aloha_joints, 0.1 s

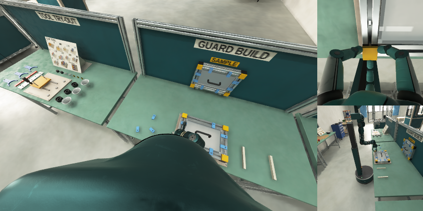R joints 38 -11 120 42 -104 101, 304 -80 73, 1 1 -100, -59 -80 -1, 39, tips 0 -29 152, 25 14 152, -21 12 151. Torso joints 811. Base. Camera 97 15 842, 52 12 -85, 22 -97 0
[0.655, -0.200, 2.089, 0.737, -1.817, 1.765, 0.26, 0.000, -0.029, 0.152, 0.025, 0.014, 0.152, -0.021, 0.012, 0.151, 0.811, 0.000, 0.000, 0.000]

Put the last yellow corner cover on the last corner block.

[0.654, -0.202, 2.076, 0.734, -1.805, 1.754, 0.16, 0.000, -0.019, 0.148, 0.014, 0.003, 0.147, -0.016, 0.008, 0.149, 0.811, 0.000, 0.000, 0.000]
